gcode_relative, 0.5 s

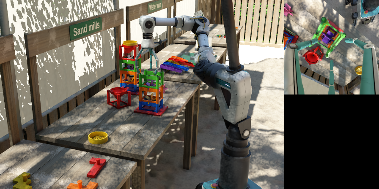R 284 -533 276, -5 -2 -100, 65 76 -5, 107, tips 0 -60 200, 52 30 200, -52 30 199. Base. Camera 1251 1400 903, -41 -85 -34, -90 43 0

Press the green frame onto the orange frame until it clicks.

G91 G1 X-8.4 Y-17.0 Z0.0 A1.0 B-1.1 C19.1 S107.9
